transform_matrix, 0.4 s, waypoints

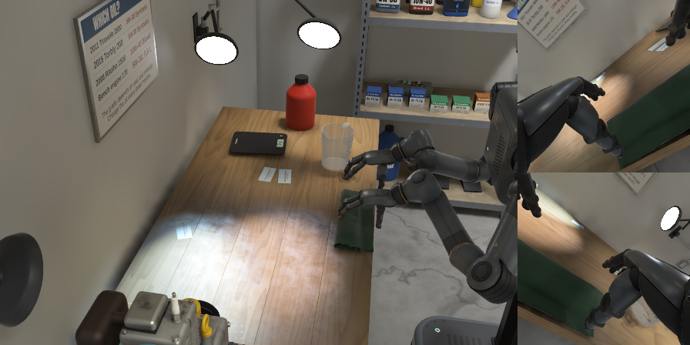R 482 -115 96, 31 0 -95, 95 -4 31, 96, tips 17 -13 122, 29 106 124, 6 107 125, -18 107 121. L 488 92 98, 32 -1 -95, -95 2 -33, 96, tips 17 13 122, 29 -105 124, 6 -107 125, -18 -107 121. Base. Camera 544 1505 1126, 15 -83 -53, -98 -17 -1
right matrix: 0.035 0.950 0.310 0.482 0.999 -0.037 -0.002 -0.115 0.010 0.310 -0.951 0.096; gripper: 0.096; thumb: 0.017 -0.013 0.122; index: 0.029 0.106 0.124; middle: 0.006 0.107 0.125; ring: -0.018 0.107 0.121
left matrix: -0.024 -0.945 0.325 0.488 -1.000 0.023 -0.009 0.092 0.001 -0.325 -0.946 0.098; gripper: 0.096; thumb: 0.017 0.013 0.122; index: 0.029 -0.105 0.124; middle: 0.006 -0.107 0.125; ring: -0.018 -0.107 0.121
base: 0.000 0.000 0.000

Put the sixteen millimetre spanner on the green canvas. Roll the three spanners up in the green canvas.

right matrix: 0.035 0.986 0.166 0.499 0.999 -0.036 -0.002 -0.108 0.003 0.166 -0.986 0.088
left matrix: -0.026 -0.984 0.177 0.505 -1.000 0.026 -0.001 0.083 -0.003 -0.177 -0.984 0.089; index: 0.030 -0.106 0.124
